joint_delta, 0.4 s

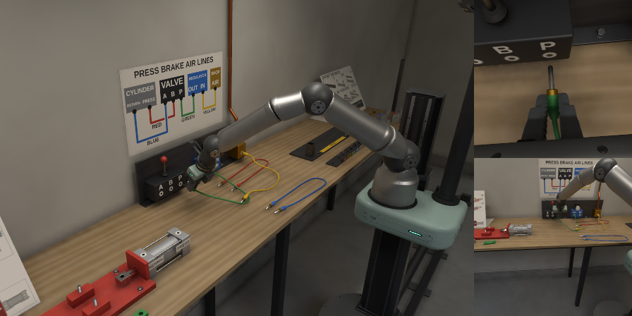R joints 40 52 -20 77 -8 29 47, 430 -600 908, 0 -50 -86, -100 0 0, 12. Torso joints 526. Camera 1304 294 1598, -71 -56 -42, -62 78 2

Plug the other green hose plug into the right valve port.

R524517514461507515482488
